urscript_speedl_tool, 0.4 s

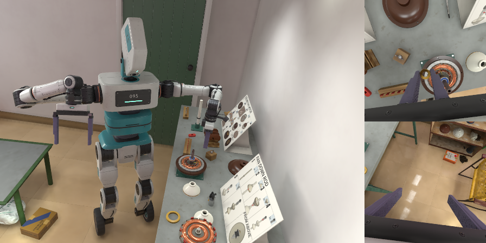R -402 704 995, 6 91 -41, -100 3 -8, 128. L 238 867 1323, 0 100 0, -17 0 -99, 28. Base. Camera 1024, 5 48 87, 99 -11 0

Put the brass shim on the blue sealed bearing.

speedl(in_tool([0.000, 0.000, 0.000, 0.00, 0.00, 0.00]), a=5) # right
rq_move(0) # right
speedl(in_tool([-0.079, 0.078, -0.056, 0.00, 0.00, 0.35]), a=5) # left
rq_move(216) # left
set_base([0.000, 0.000, 0.000])
